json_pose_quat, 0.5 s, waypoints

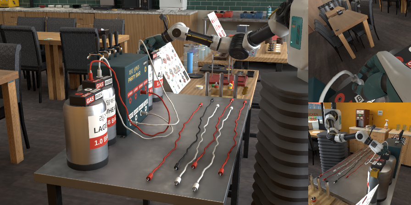R 596 -621 288, 72 39 -57, 43 -90 -8, 4, tips 15 34 124, 16 60 125, 7 45 62, -10 43 56, -22 42 50. Base. Camera 686 1329 630, -8 -95 -30, -100 8 0
{"arm": {"position": [0.596, -0.621, 0.288], "rotation": [0.134, -0.869, -0.178, -0.442], "gripper": 0.004, "thumb": [0.015, 0.034, 0.124], "index": [0.016, 0.060, 0.125], "middle": [0.007, 0.045, 0.062], "ring": [-0.010, 0.043, 0.056], "little": [-0.022, 0.042, 0.050]}, "base": [0.000, 0.000, 0.000]}

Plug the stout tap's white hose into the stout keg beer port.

{"arm": {"position": [0.597, -0.622, 0.302], "rotation": [0.099, -0.888, -0.194, -0.405], "gripper": 0.008, "thumb": [0.015, 0.032, 0.125], "index": [0.016, 0.063, 0.125]}}
